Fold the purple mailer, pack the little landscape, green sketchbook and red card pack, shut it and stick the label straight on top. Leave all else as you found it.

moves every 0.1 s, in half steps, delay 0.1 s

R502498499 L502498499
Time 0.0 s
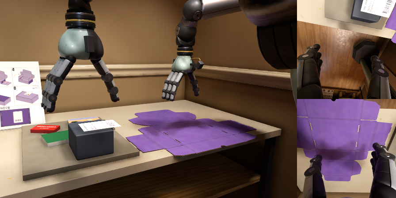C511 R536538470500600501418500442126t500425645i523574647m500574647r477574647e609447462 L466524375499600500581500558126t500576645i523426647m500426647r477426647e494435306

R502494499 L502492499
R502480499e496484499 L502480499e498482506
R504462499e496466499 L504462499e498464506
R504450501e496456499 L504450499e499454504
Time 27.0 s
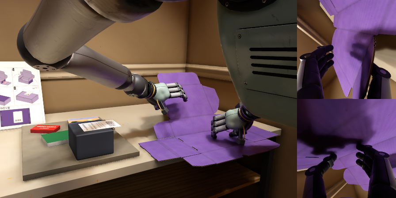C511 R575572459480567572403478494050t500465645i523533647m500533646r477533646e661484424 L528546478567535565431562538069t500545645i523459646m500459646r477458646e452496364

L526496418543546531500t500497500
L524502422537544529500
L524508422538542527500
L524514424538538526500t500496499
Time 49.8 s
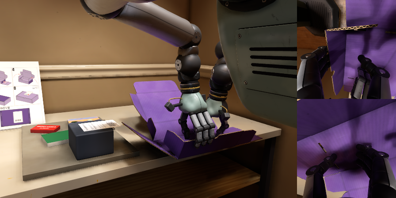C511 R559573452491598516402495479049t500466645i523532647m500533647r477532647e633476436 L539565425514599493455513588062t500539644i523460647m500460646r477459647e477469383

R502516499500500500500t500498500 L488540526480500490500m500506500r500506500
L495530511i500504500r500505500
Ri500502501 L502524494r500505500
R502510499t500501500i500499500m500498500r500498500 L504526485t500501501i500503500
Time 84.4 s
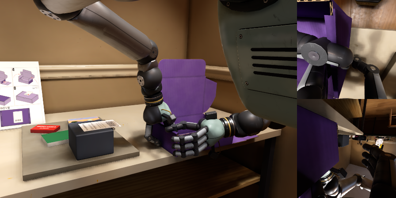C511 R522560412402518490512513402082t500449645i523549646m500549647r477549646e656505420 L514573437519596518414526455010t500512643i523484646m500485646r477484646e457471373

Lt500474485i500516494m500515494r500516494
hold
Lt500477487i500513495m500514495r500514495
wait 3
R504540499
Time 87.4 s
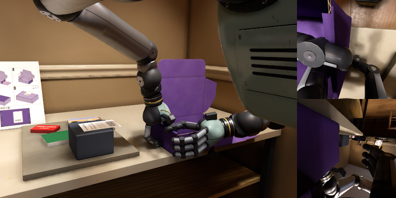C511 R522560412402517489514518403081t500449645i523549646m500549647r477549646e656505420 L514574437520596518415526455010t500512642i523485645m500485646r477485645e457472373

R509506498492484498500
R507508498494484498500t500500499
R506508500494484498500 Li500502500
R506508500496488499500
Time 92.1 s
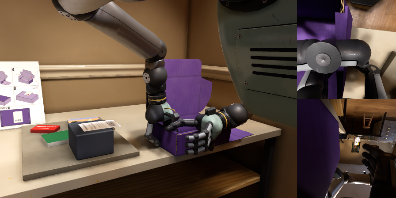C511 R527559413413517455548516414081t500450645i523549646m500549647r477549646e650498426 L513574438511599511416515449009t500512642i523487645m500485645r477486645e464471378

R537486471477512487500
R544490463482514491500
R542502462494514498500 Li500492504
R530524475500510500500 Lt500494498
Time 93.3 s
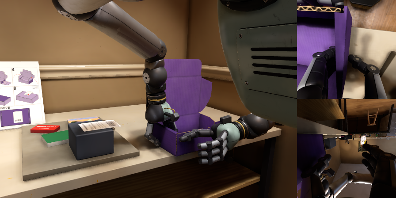C511 R536564407408517464537503407081t500450645i523549646m500549647r477549646e660500420 L513574438511599511416515449009t500512642i523486645m500485646r477486645e464471378

R493500509t500498499
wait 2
Rt500497499 Lt500505503i500494503m500500502r500500502
Lt500506503i500496502m500503501r500502501
R496500507 Lt500506503r500503501
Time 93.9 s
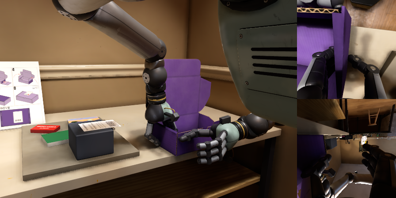C511 R535564407408517465536503407080t500451645i523549646m500549647r477549646e660500420 L513574438511599511416515448009t500512642i523486645m500485646r477485646e464471378

Rt500497499 Li500496502m500504501r500505500
Lr500505500
Rt500496499 Lm500504501r500506500
Rt500496500 Lm500504500
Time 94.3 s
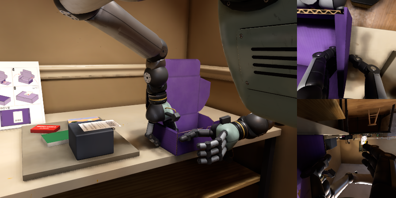C511 R536564407408517465536503407081t500450645i523549646m500549647r477549646e660500420 L514574438510599512416515448009t500514643i523486645m500487646r477487647e465471378

Lm500505500r500507499
L494530492498500501500r500507499
Lm500505500r500507499
L494530492m500505500
Rt500498499 Lm500505500
Rt500499499 Lm500506500
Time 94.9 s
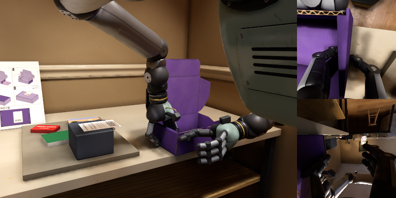C511 R536564407408517465536504407082t500449645i523549646m500549647r477549646e660500420 L514573439510599513416515448009t500516644i523484646m500489647r477490648e465470378

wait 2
Lr500502499
Lm500506499
Lt500498500i500503499m500504499r500505498
Rt500497500 Lt500486494i500509497m500510496r500511495
Lt500476488i500515494m500516493r500517492
R495500505 Lt500473485i500515494m500519492r500519491
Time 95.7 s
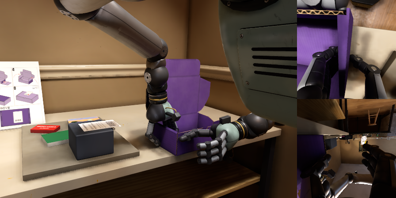C511 R536564407408517465536504407082t500449645i523549646m500549647r477549646e660500420 L514574439510599512416515448008t500515643i523487645m500489646r477492647e465471378

hold
R497500503
hold
L494526492
L494522492499498498500
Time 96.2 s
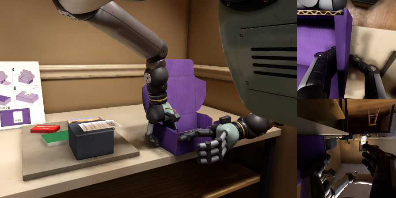C511 R536564407408517465536504407083t500448645i523549646m500549647r477549646e660500420 L514574438510599513416516449003t500513642i523491644m500492645r477493646e464471378

Rt500499499 L493518494501498496500e490504497
L493512494501498496500e491504495
L495508495503498497500e488508492
Rt500499500 L495504495504498495500e482506491
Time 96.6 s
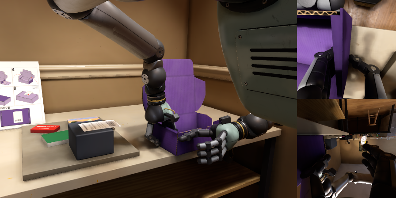C511 R536564408408517465536503407082t500449645i523549646m500549647r477549646e660500420 L514574438513598515417519448003t500512642i523491644m500492645r477493646e462470376

R498490499500500500500 L495502495504498495500
R501476496500502500500 L497502495
R499466496502504501500t500499500
R489466501504508499500
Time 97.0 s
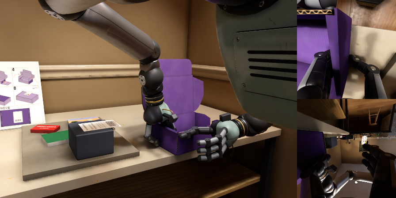C511 R536561408408517466535503406082t500449645i523549646m500549647r477549646e662499420 L513574438516597517418523448003t500512642i523490644m500492646r477493647e459471374

R476474510505512497500e494490507
R467488520502510499500t500499500
R462496523502508501500t500501500
R462500524502510501500t500501500
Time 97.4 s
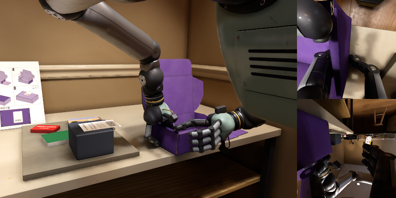C511 R530557411406519473528505404082t500449645i523549646m500549647r477549646e661497420 L513574438516597517418523448003t500512642i523490644m500492646r477493647e459471374

R470500518502508501500
R485500508
hold
hold
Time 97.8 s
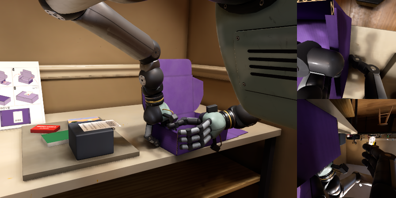C511 R525557415404519477524506403082t500449645i523549646m500549647r477549646e657499422 L513574438516597517418523448003t500512642i523490644m500492646r477493647e459471374

hold
hold
hold
R499498496
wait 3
L499498498t500477487i500511495m500517492
hold
hold
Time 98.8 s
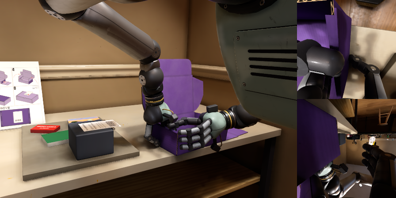C511 R525557414404519477524506403082t500449645i523549646m500549647r477549646e658499422 L513574438516597517418523448003t500512642i523490644m500492646r477493647e459470374

hold
R535482516508490486500t500498500i500502500m500502500r500502500 Lt500484492i500507497m500511495r500512494
R567466536517482470500 Lt500496498i500502499m500503499r500503499
R572454548521478456500m500502500 Lt500501500i500499500m500499500r500499500
R561454549521476450500
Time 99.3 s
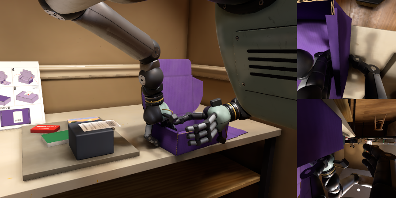C511 R532554418409530473531509405084t500448645i523550646m500550647r477550646e663490422 L513574438516597517418523448004t500513642i523490644m500491646r477492647e459470374

R548460557518476453500 Lt500501500i500499500m500499500r500499500
R536468571511478462500 L499500498500500500500i500499500
R512478582502484478500 L501496498496498507500t500503500i500497499m500497499r500497499
R492486593495488488500e422470540 L503492497490496514500t500504500
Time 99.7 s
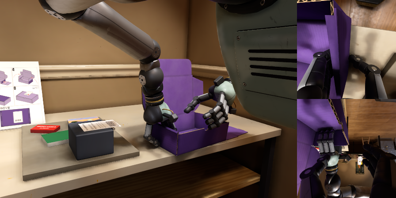C511 R544547431428560465549508413085t500447645i523550646m500551647r477551646e661474425 L513574438516597517418523448007t500514642i523488645m500489646r477490647e459470374

R493492596493488494500 L505488497489496516500i500498500m500497499r500497499
R506494595492490500500 L505486497489496518500t500502500m500498500r500498500
R533500582489496509500 L504486495487496517500t500502502i500498502m500495501r500496501
R559506571489502518500 L503484497489496516500t500504503i500497502m500499501r500501500
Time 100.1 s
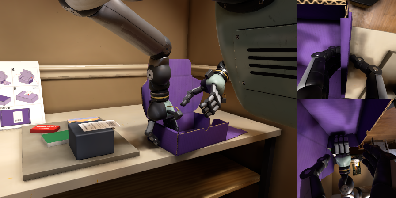C511 R544545452435561456557501418085t500447645i523550646m500551647r477551646e646470432 L514572438504599510417509444014t500518642i523485644m500486645r477487646e468467379

R572514568477508521500 L503490497493498510500t500500503i500501502m500503501r500505500
R566520567464514523500 Lt500498502i500503501
R543536548453516526500 Lt500496500i500504500m500505500r500505500
R526544526451516526500 Lt500494500i500505500m500505500r500505500
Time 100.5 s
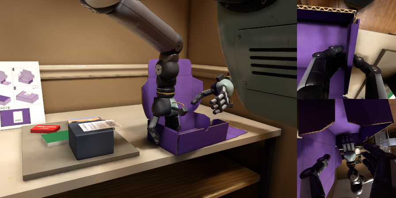C511 R558547467424543450553494415085t500447645i523550646m500551647r477551646e644478433 L514570437497600504418500443015t500519645i523484647m500487647r477490647e475466382

R512530508468510516500 Lt500494500i500505500m500505500r500501500
R504510499488504507500 Lt500499500i500505500m500505500
Li500505500m500505500
Li500505500m500501499r500500499
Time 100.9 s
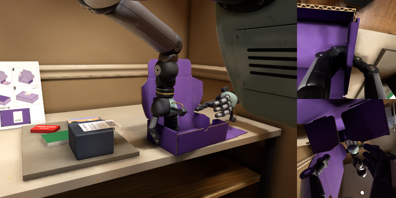C511 R562553472417520448548480415085t500447645i523550646m500551647r477551646e637492433 L514570438497600504418500443007t500516646i523490647m500491647r477491647e475466382

Lt500497499i500501500m500502499r500502499
Lt500485494i500505497m500507497r500507497
Lt500474487i500511494m500513494r500513494
Lt500467481i500516492m500517492r500517492
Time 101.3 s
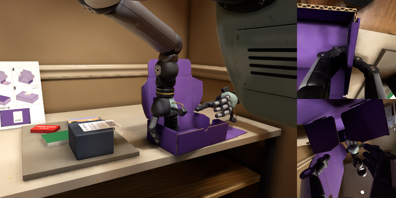C511 R561553472417520449548480415085t500447645i523550646m500551647r477551646e637492433 L514570437497600504418500443005t500515645i523492646m500493647r477493646e475466382

hold
Lt500470482m500517491
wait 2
R499496496 L499496496
L500496494
R499494496
hold
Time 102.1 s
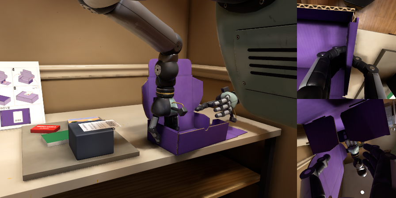C511 R561553471417520448548480415085t500447645i523550646m500551647r477551646e638492433 L514570437497600504418500443003t500514645i523492646m500493646r477493646e474466382

hold
hold
R499506498 Lt500484492i500508496m500509496r500509496
R497514497 Lt500499500i500501500m500501500r500501500
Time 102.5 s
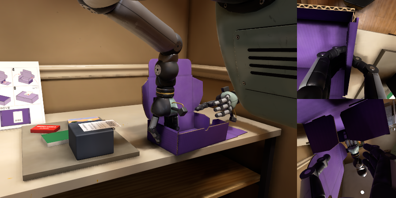C511 R561553471417520449548480415085t500447645i523550646m500551647r477551646e638492433 L514570437497600504418500443003t500514645i523492646m500493646r477493646e474466382

R495518496 Lt500501500i500499500m500499500r500499500
R493518496
R495516496 Lt500500499i500499499m500499499r500499499
R497518497500498500500t500502500i500498500m500499500r500498500 Lt500500499
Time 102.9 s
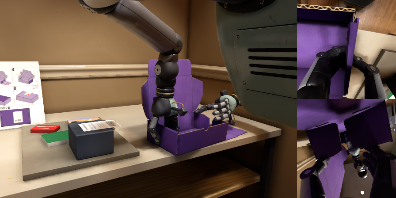C511 R560556471417520448548480415085t500448645i523550646m500551647r477551646e635494433 L514570437497600504418500443008t500516645i523491647m500491647r477491646e474466382

R497520497t500503500 Lt500504500i500495500m500495500r500495500
R499520498497500495500t500508500i500494500m500496500r500495500 Lt500505500i500491500m500491500r500491500
R499520496495502495500t500516499i500489500m500491500r500491500 L500500500t500505500
Rt500524497i500484500m500485500r500485500 Lt500502500i500496500m500495500r500495500
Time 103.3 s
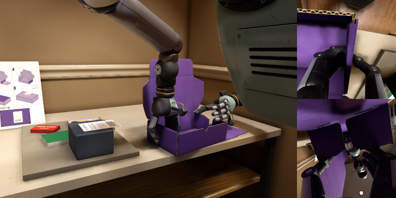C511 R560557472417521448549481415074t500457645i523549646m500549647r477548646e632496433 L514570437497600504418500443016t500520645i523485646m500485646r477486646e475466382

R499516496494500498500t500531492i500477498m500479498r500479498 Lt500499500m500499500
Rt500522494i500483499r500485498 Lt500498500
R502512494497500497500t500507499i500489500m500493499r500494500 Lt500498500
Rt500491504i500493501m500500501r500501501
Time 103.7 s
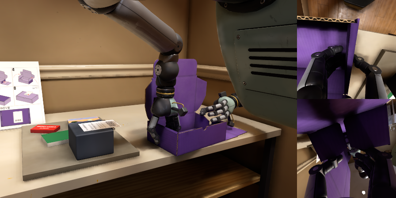C511 R560558472417520447548477416027t500484639i523537645m500529645r477528645e631496433 L514570437497600504418500443019t500520645i523483646m500483646r477483646e475466382

Rt500479506i500499501m500507502r500507502
R499510498499500502500t500484505i500493501m500502501r500501501
R499510498t500481503i500496500m500503500r500503500
Rt500478502i500498500m500504500r500504500
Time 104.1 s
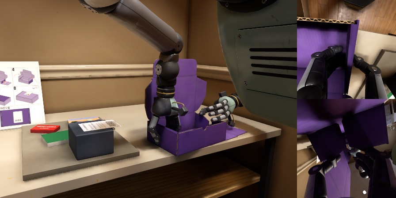C511 R560558472418520447548476416038t500476643i523536647m500532647r477532647e630496433 L515570437497600504418500443018t500519645i523483646m500483646r477483646e475466383

R499512498499500498500t500476502m500504500r500504500
Rt500477501
R499514498499502498500t500478501i500499500
Rt500480500
